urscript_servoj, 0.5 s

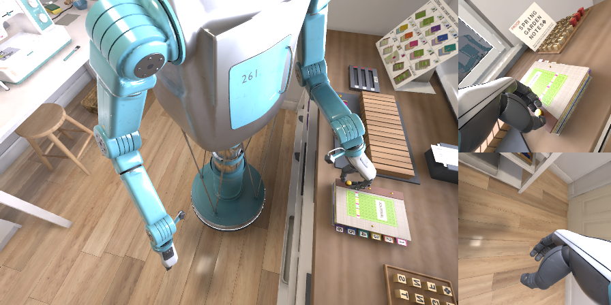R joints -22 18 7 79 2 -48 7, 145 -444 619, -51 -20 -84, 86 -24 -46, 40, tips 15 19 125, 21 74 125, 4 75 126. L joints 10 16 -33 102 -11 -74 52, 439 160 810, 0 -1 -100, -97 -25 0, 18, tips 15 -30 124, 24 -63 125, 7 -63 126. Torso joints 382. Base. Camera 396 -347 1464, -41 37 -84, 67 74 0
servoj([-0.3909, 0.3170, 0.1206, 1.3822, 0.0282, -0.8300, 0.1185]) # right
rq_move(149) # right
set_thumb([0.015, 0.019, 0.125]) # right
set_index([0.021, 0.074, 0.125]) # right
set_middle([0.004, 0.075, 0.126]) # right
servoj([0.1810, 0.2766, -0.5831, 1.7883, -0.1975, -1.2967, 0.9126]) # left
rq_move(207) # left
set_thumb([0.015, -0.030, 0.124]) # left
set_index([0.024, -0.063, 0.125]) # left
set_middle([0.007, -0.063, 0.126]) # left
set_torso([0.382])
set_base([0.000, 0.000, 0.0000])

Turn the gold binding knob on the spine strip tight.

rq_move(147) # right
set_index([0.021, 0.074, 0.126]) # right
servoj([0.1787, 0.2387, -0.5767, 1.7742, -0.2607, -1.3402, 0.9590]) # left
rq_move(223) # left
set_thumb([0.015, -0.034, 0.124]) # left
set_index([0.024, -0.058, 0.125]) # left
set_middle([0.006, -0.057, 0.125]) # left
